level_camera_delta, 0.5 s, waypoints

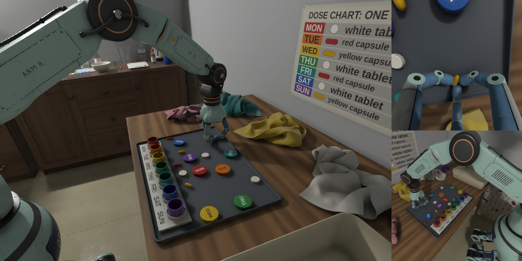R 40 432 710, 0 100 0, 43 0 90, 11, tips 0 -15 132, 11 7 132, -11 7 132. Camera 1220, -3 48 88, 100 6 0

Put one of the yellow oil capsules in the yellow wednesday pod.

R479470484500500500497t500501499i499498498m502499498
